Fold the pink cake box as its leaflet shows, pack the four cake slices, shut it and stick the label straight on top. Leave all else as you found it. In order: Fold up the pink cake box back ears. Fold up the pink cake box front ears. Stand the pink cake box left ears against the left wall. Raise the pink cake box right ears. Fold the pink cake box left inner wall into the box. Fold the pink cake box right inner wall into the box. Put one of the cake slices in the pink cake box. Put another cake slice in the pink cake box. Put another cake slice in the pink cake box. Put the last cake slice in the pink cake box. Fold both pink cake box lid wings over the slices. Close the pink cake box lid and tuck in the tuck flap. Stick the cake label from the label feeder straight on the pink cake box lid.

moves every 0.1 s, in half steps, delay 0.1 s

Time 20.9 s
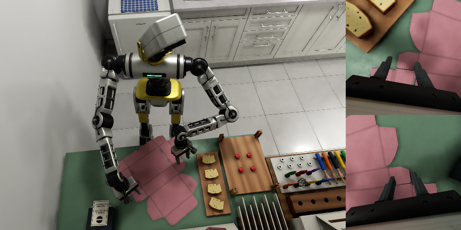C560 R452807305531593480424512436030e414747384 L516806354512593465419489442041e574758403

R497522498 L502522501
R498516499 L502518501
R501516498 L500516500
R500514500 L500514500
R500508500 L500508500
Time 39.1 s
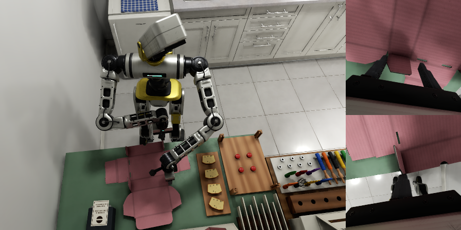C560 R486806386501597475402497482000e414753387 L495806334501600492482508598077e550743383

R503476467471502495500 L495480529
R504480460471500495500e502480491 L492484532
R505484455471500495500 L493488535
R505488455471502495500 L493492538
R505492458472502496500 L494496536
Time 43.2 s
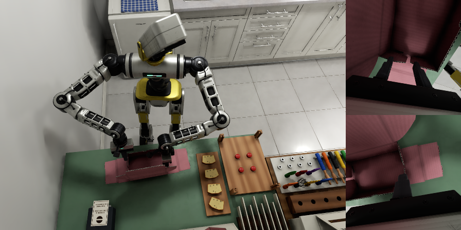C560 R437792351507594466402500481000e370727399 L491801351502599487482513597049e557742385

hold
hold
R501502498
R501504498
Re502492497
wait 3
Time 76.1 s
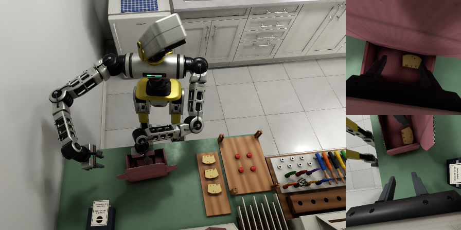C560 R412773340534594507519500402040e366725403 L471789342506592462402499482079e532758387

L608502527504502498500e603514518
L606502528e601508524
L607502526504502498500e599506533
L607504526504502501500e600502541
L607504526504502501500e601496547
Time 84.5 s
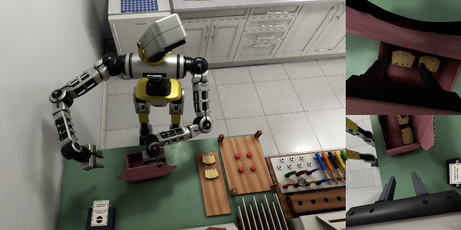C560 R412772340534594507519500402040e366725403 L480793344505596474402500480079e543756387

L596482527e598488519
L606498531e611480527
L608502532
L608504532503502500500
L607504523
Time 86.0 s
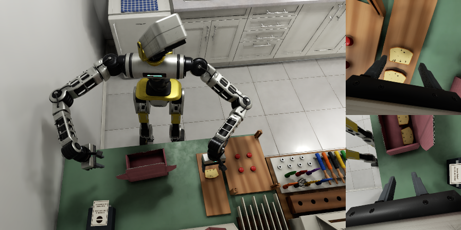C560 R412773340534594507519500402040e366725403 L554795338504597474402500482079e590746413

hold
hold
L501530498500500500519
L502556497
L500556497
L500542497
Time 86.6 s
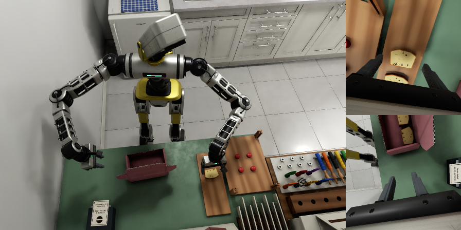C560 R412773340534594507519500402040e366725403 L554802337505597475402500482098e589748413

L500536500
L500534500
L500522500
hold
hold
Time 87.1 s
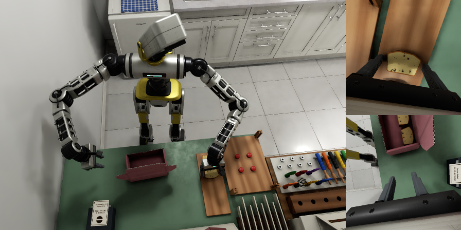C560 R412773340534594507519500402040e366725403 L554811337505597474402500482098e588752414

hold
L500500500500500500469
hold
hold
hold
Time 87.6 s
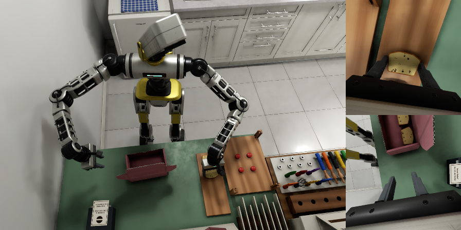C560 R412773340534594507519500402040e366725403 L554811337505597474402500482071e588752414

L495476503
L484434510
L464416523
L440432540
L422456550
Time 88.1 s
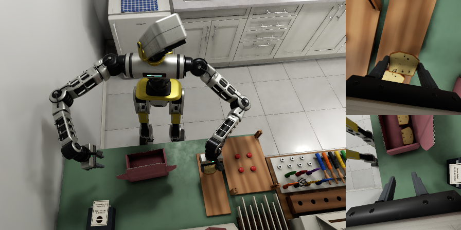C560 R412772340534594507519500402040e366725403 L546797342505596474402500482068e589749413

L414468554
L409476553502498501500e471510472
L405480549
L400484536
L395488519
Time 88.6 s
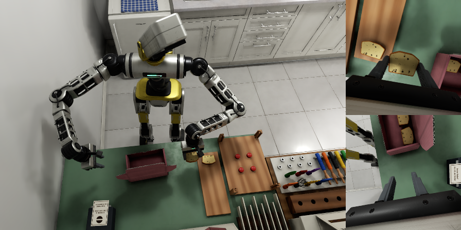C560 R412772340534594507519500402040e366725403 L521790355505597474402500481068e579753404

L393494507e416516441
L393496497e416494438
L393498494e415478440
L393498494500500500500e411476448
L393498494e404486460
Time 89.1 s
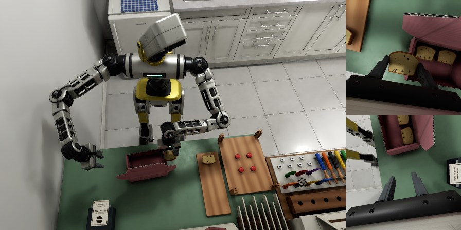C560 R412772340534594507519500402040e366725403 L494789355505597475402500481068e561752391

L391496493e399494473
L391498493e397494482
L393500494e398490488
L400514494499498502500e404494498
L410540495
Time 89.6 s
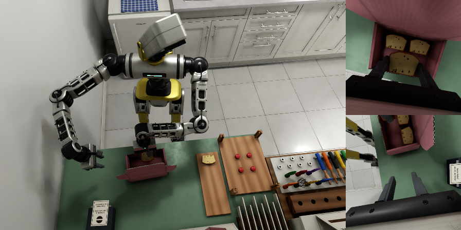C560 R412773340534594507519500402040e366725403 L461789352506597475402501480068e527749383

L437544496
L473524499
L496506499
hold
hold
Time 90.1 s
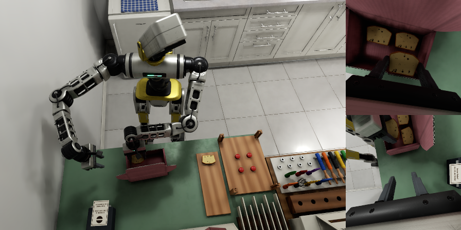C560 R412772340534594507519500402040e366725403 L453795352505597475402500480068e519750384

hold
L500534497500502500500
L498566496
L498572499
L500558500
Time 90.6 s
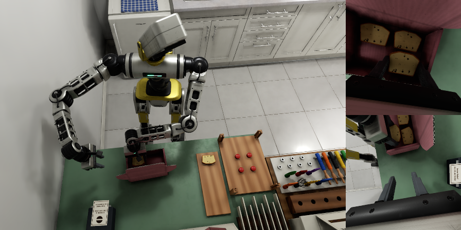C560 R412773340534594507519500402040e366725403 L452805351505597475402500481068e519753386

L500542500
L500528500
L500512500
hold
L500500500
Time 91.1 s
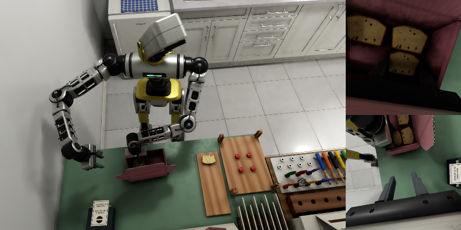C560 R412772340534594507519500402040e366725403 L452813351505597474402500481068e518757388

hold
L500500500500500500511
hold
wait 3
L502492501
L504480501
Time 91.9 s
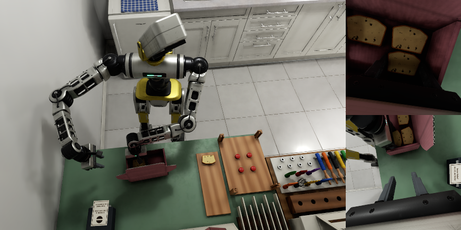C560 R412773340534594507519500402040e366725403 L452813351505597474402500481079e518757388

L503446500e508476483
L503414500e507464478
L517406501e517464478
L537416501e536470480
L566446504500502500500
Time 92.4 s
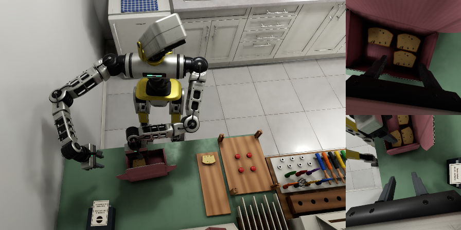C560 R412772340534594507519500402040e366725403 L457792351505596474402500481079e524749383

L589476504
L600494506501502498500
L602502507
L603504505501502498500
L603504505e598496524
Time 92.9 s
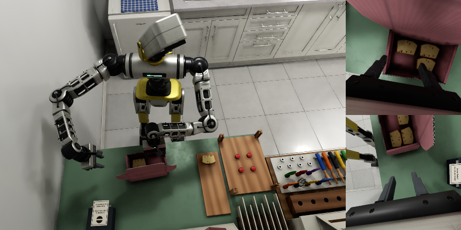C560 R412773340534594507519500402040e366725403 L484789353504596474401500483079e549751386

L600502506500502500500
L600502506500502500500
L602502507501502498500
L600502506501502498500
L600504506500504500500
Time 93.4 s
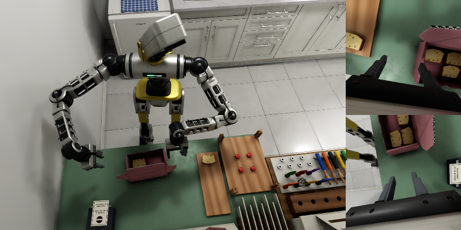C560 R412773340534594507519500402040e366725403 L509789355504596474401500485079e570749395

L600508506500504500500
L600514506501506498500
L599516504501506498500
L597520503500506500500
L594520503500508500500
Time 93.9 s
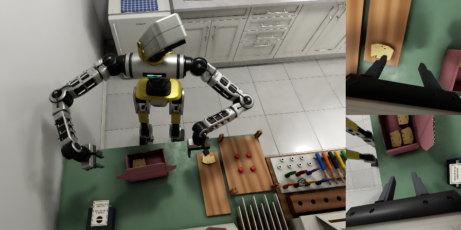C560 R412773340534594507519500402040e366725403 L537792357503597474400500490079e591743413

L574516503500506500500
L547510502
L523506500500502500500
L507502501
hold
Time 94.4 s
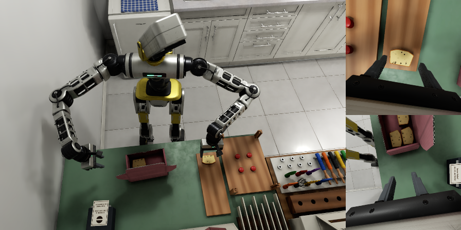C560 R412773340534594507519500402040e366725403 L551795358501596474400500494079e599737425

hold
L503528500501500498519e500502497
L506556499
L504554498
L503542500
L500538500
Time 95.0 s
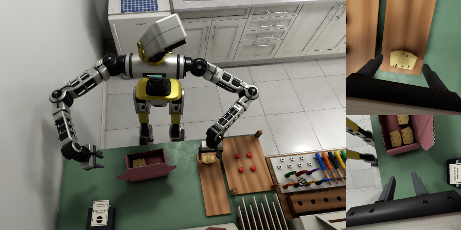C560 R412773340534594507519500402040e366725403 L552804358502597475400500494098e599739425

L500536500
L500520500
hold
L500500500
hold
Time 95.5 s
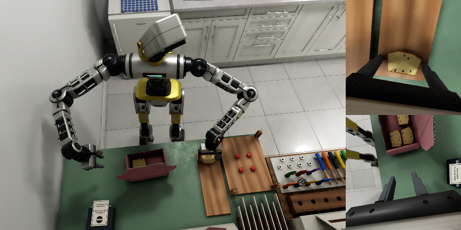C560 R412772340534594507519500402040e366725403 L552811358502597474400500494098e598742424

L500500500500500500469
hold
hold
hold
L497492500
